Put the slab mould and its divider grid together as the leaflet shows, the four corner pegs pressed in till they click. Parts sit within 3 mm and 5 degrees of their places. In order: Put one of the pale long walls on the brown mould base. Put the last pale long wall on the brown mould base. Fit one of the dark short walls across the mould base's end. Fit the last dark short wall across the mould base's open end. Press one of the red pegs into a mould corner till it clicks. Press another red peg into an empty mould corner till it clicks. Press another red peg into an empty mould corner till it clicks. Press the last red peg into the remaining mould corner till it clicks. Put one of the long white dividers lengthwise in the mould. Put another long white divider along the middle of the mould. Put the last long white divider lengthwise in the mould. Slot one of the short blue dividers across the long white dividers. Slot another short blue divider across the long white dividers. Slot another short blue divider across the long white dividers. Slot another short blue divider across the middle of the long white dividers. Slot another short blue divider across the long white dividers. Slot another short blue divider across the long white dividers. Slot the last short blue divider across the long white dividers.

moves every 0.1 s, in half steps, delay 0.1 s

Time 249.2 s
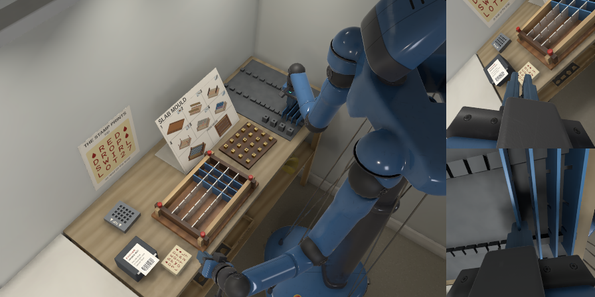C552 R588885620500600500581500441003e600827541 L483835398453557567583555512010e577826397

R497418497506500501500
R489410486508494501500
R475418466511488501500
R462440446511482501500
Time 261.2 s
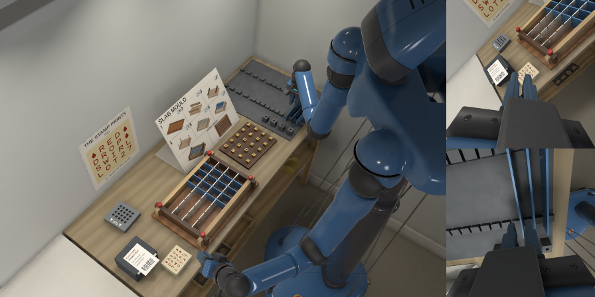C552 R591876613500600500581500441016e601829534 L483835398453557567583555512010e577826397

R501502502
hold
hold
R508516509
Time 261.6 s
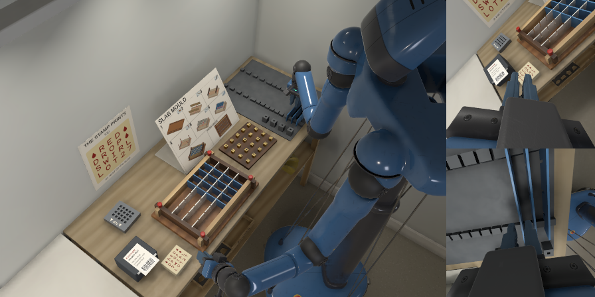C552 R591877613500600501581500441016e601829534 L483835398453557567583555512010e577826397

R512532518
R511542517
R508546509
R504536505
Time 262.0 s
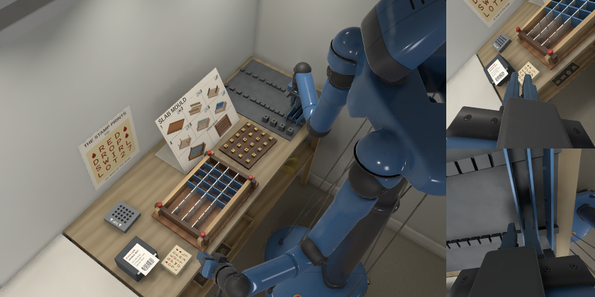C552 R593884616500600500581500441016e602829536 L483835398453557567583555512010e577826397

R501522502
R500510500
hold
hold
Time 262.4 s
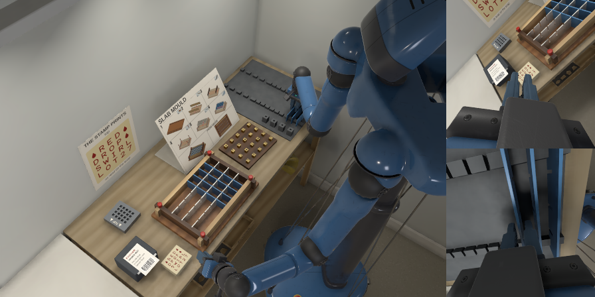C552 R594889616500600501581500441016e602829537 L483835398453557567583555512010e577826397

R500500500500500500484
hold
hold
hold
hold
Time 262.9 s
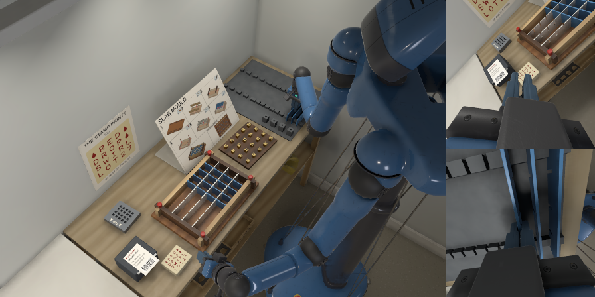C552 R594889616500600500581500441004e602829537 L483835398453557567583555512010e577826397

hold
R500496500
R500476500
R499454498
R497428497501498502500
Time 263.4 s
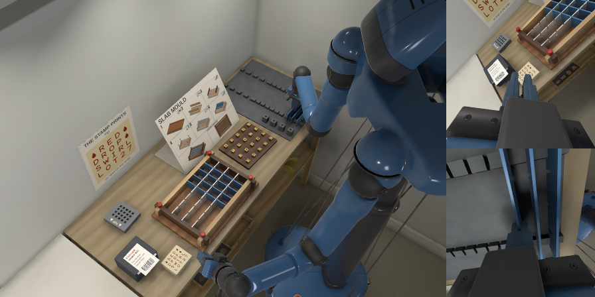C552 R594885616500600501581500441003e602829536 L483835398453557567583555512010e577826397

R491408489501496504500
R475416469502490506500
R459436446505484506500
R444464427503478503500
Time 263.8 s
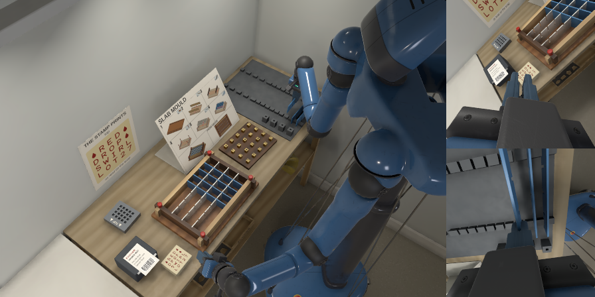C552 R591869613497600502583504444003e601829534 L483835398453557567583555512010e577826397

R437486418500474500500
R436498413500472500500
R434500412500472500500
R436500410499472498500
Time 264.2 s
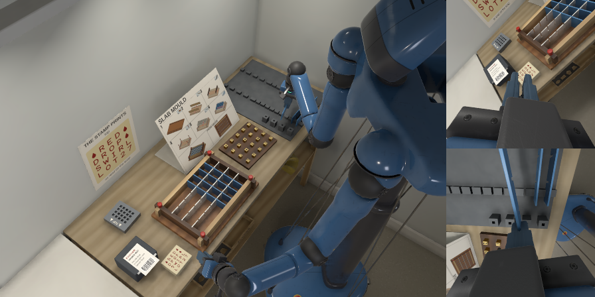C552 R575864593496600504593505464003e604830518 L483835398453557567583555512010e577826397

R437502412499472498500
R436502413500474500500
R434500412500474500500
R434500412500472500500
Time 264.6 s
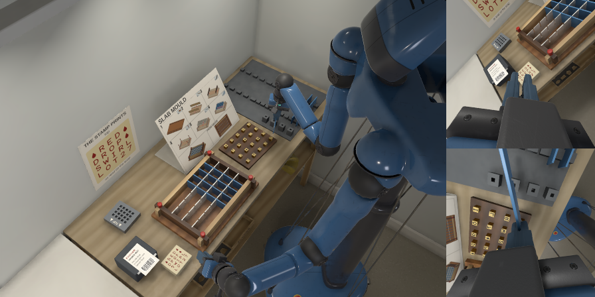C552 R563864577497600504598504481003e608830512 L483835398453557567583555512010e577826397

R434502412498472501500
R434502412498472501500
R434500412500472500500
R436500413500472500500
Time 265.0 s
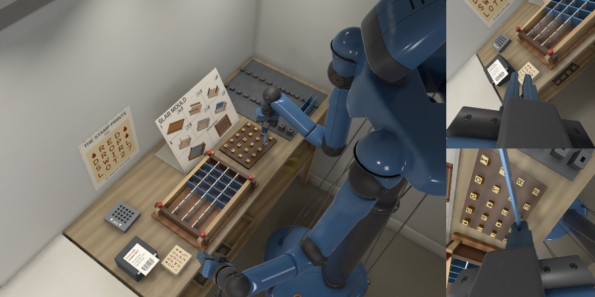C552 R546864555497600504600503505003e613830514 L483835398453557567583555512010e577826397

R434502412500474500500
R434502412500474500500
R433500413500472500500
R433500413500472500500
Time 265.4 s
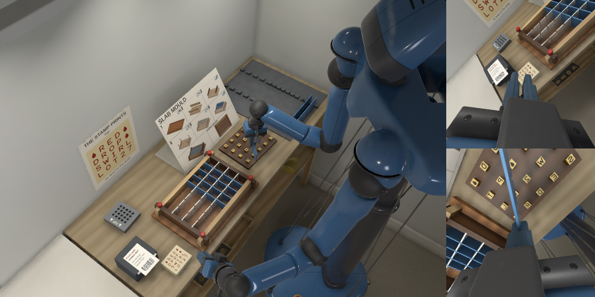C552 R532864536497600505597502525003e607830519 L483835398453557567583555512010e577826397

R434500412500472500500
R434500412500472500500
R434500412500472500500
R434500412502474499500
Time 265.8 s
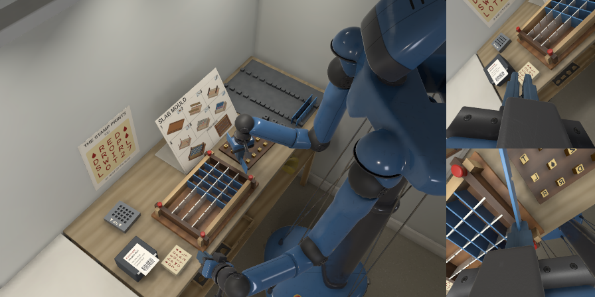C552 R517864517496600505589501545003e593830518 L483835398453557567583555512010e577826397

R434500412502474499500
R434498412502472499500
R434498412502472499500
R434498412502472499500
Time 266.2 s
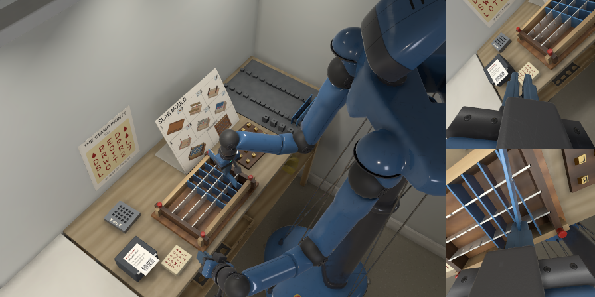C552 R504864500497600506579499561003e581827514 L483835398453557567583555512010e577826397

R435500416505472496500
R442508424508476494500
R450516435509480492500
R467522455507486497500
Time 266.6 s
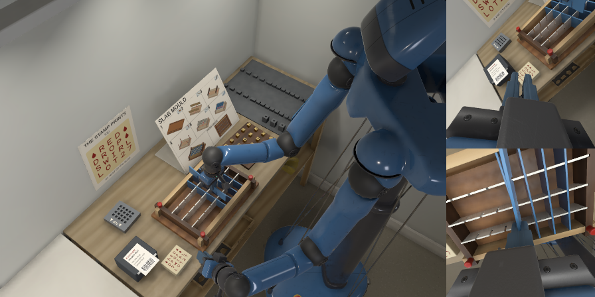C552 R488866480500599511564492576003e560818502 L483835398453557567583555512010e577826397

R483524475504492499500
R492518491502496499500
R499508498
hold
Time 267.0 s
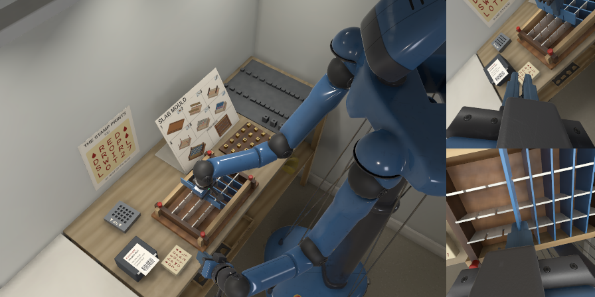C552 R485870475501599514559488580003e557815499 L483835398453557567583555512010e577826397

hold
hold
R502504499
R502510499
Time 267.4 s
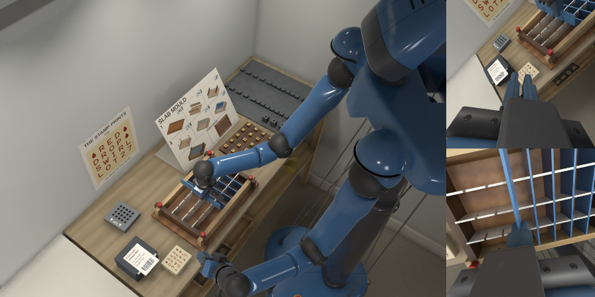C552 R485870475501599514559488580003e557815499 L483835398453557567583555512010e577826397

R502510499
R502506499
R503504497
R506504498
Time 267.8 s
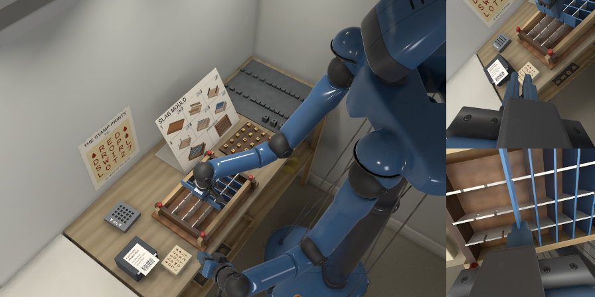C552 R485872475501599514559488580003e557815499 L483835398453557567583555512010e577826397

R503504497499500498500
R500504500496500495500
R498506501496500495500
R498506501496500495500
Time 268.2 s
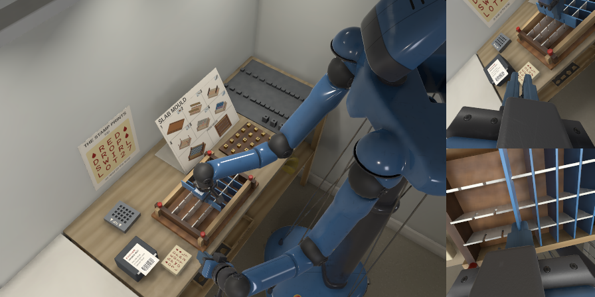C552 R485874475503599512559488580003e557815499 L483835398453557567583555512010e577826397

R498506501496500495500
R500504503496500495500
R501502502
hold
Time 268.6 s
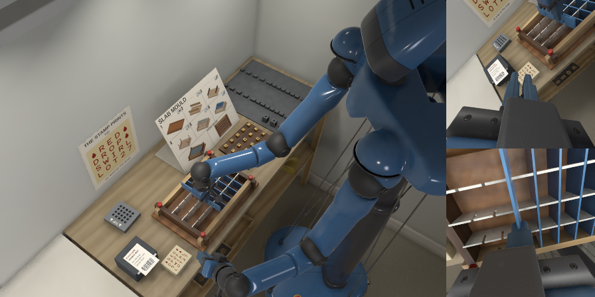C552 R485875475507599510559488580003e555814500 L483835398453557567583555512010e577826397

hold
hold
hold
R500508500
R500516500
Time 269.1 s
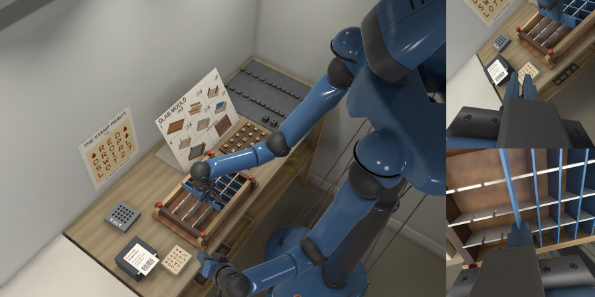C552 R485875475507599510559488580003e555814500 L483835398453557567583555512010e577826397

R500514500
R500512500
R500510500
R500506500
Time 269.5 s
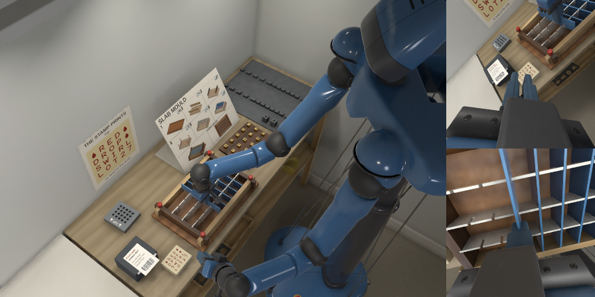C552 R485879475507599510559488580003e555814500 L483835398453557567583555512010e577826397

R499504498
R499504498
R497502497
hold
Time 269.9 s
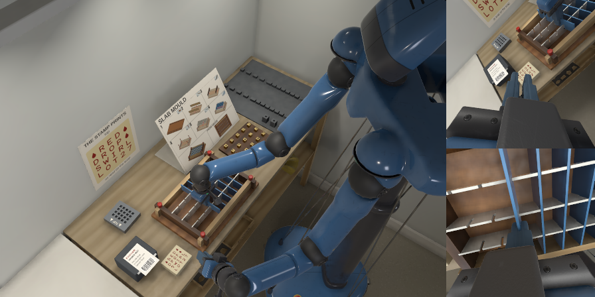C552 R485880475507599510559488580003e554813499 L483835398453557567583555512010e577826397

R499502498494498505500
R499504498489498509500
R499504498488500510500
R500504500489500509500
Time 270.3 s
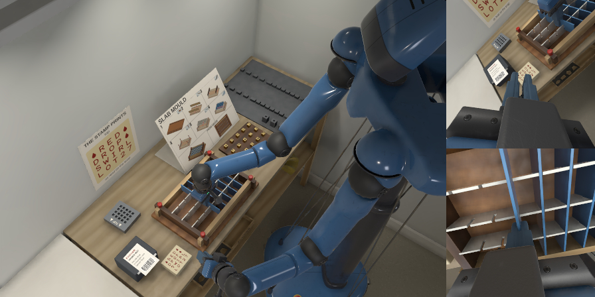C552 R485881475503600505559495581003e558816502 L483835398453557567583555512010e577826397

R500504500492500506500
R500500500
hold
hold
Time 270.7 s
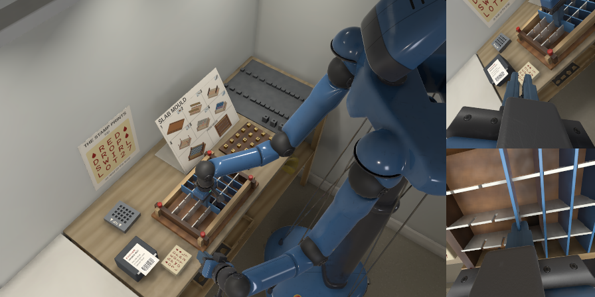C552 R485881475499600500559501581003e560818503 L483835398453557567583555512010e577826397

R500512500
R500524500
R500522500
R500512500
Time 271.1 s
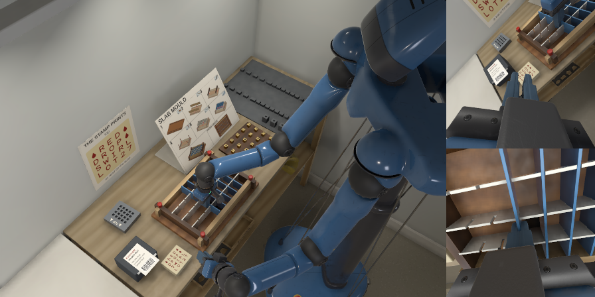C552 R485884475499600500559501581003e560817503 L483835398453557567583555512010e577826397

hold
hold
R500502500500500500513
hold
hold
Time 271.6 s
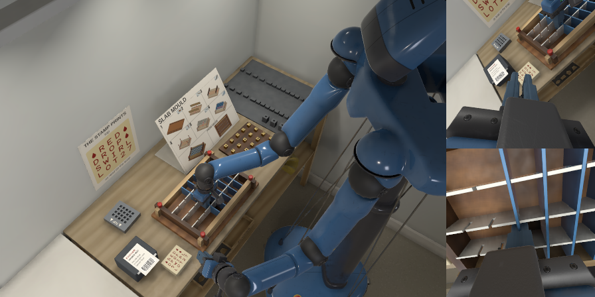C552 R485885475499600500559501580003e559817503 L483835398453557567583555512010e577826397

hold
hold
hold
R503486500
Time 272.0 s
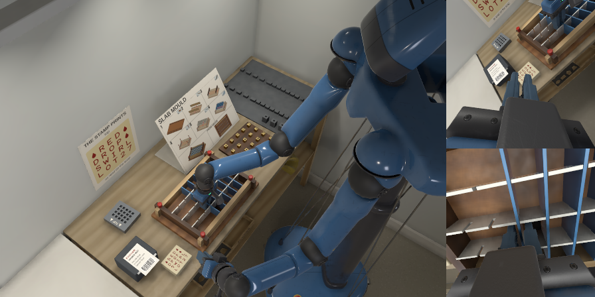C552 R484886475499600500559501581016e559817503 L483835398453557567583555512010e577826397

R503462500
R505446506
R511440517500504500500
R524450537500512500500
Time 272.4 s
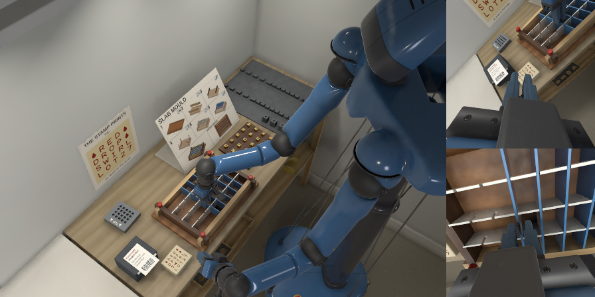C552 R486875476499600500560501580016e562819504 L483835398453557567583555512010e577826397

R543476563502520499500
R557494580502526499500
R562500586499528498500
R562502586499526498500
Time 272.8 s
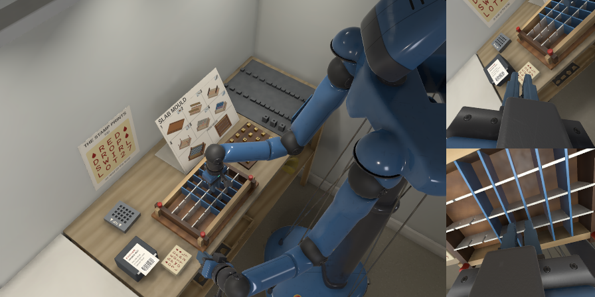C552 R497872492499600500574501568016e574825512 L483835398453557568583555512010e577826397

R560502585502526499500
R559502586502528499500
R559502586502528499500
R560502585502526499500
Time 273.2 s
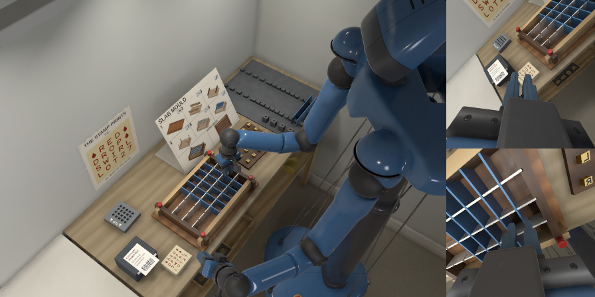C552 R511872511499600500586501551016e589829518 L483835398453557568583555512010e577826397

R562502584502526499500
R563502585502528499500
R562502584500528500500
R562502584500526500500
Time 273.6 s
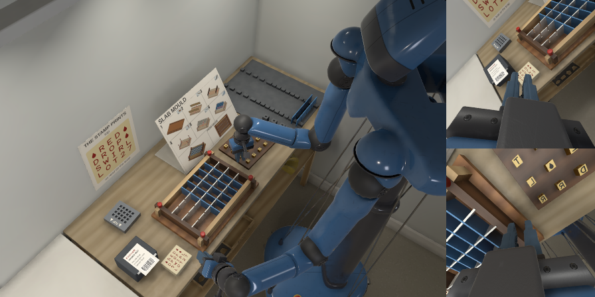C552 R523872528500600500594500534016e600830520 L483835398453557568583555512010e577826397

R563502582502526499500
R563500582502528499500
R563500582503528500500
R565502581502526499500
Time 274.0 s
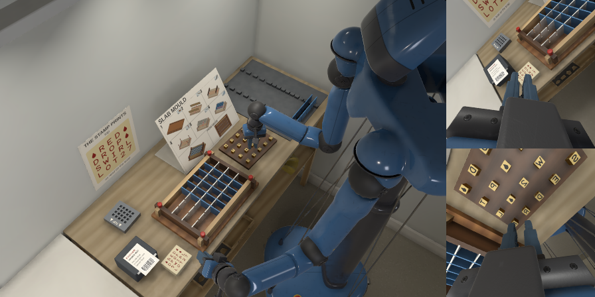C552 R539872548499600500599501511016e611830516 L483835398453557568583555512010e577826397

R568502581502526499500
R568502581502526499500
R568502579502526499500
R568502579503528497500
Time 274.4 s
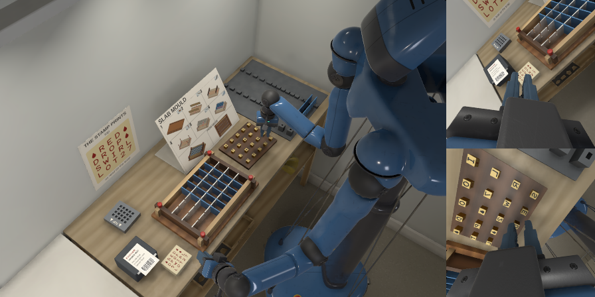C552 R555873565499600499600501491016e612829511 L483835398453557567583555512010e577826397

R571502579503528497500
R571500579502526499500
R571500579502526499500
R571502579502528499500
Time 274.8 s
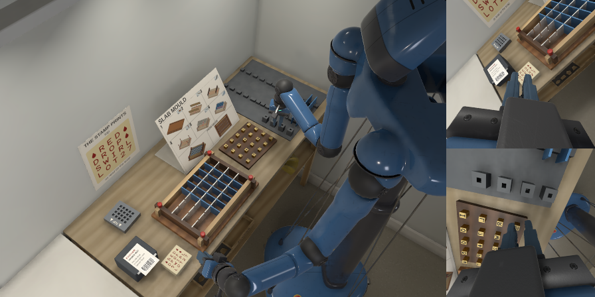C552 R571873582499600500596500471016e607830512 L483835398453557567583555512010e577826397

R571502579502528499500
R571500579502526499500
R571500579500526497500
R567504574500524497500
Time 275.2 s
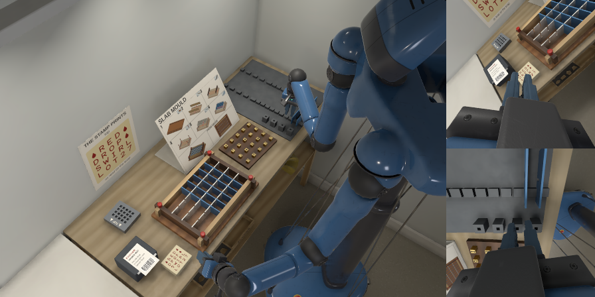C552 R587873598500600500587500451016e603830522 L483835398453557567583555512010e577826397

R560508565502522499500
R543514547502516499500
R523518525502508499500
R509516511
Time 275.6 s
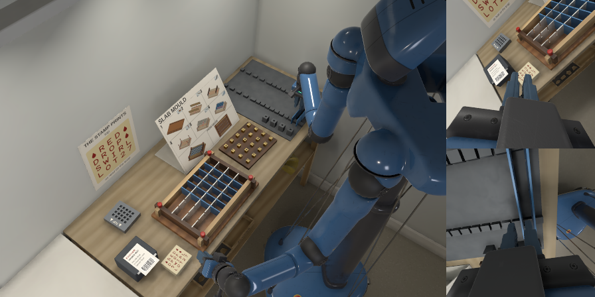C552 R597876608500600500581500441016e602830530 L483835398453557567583555512010e577826397

hold
hold
hold
hold
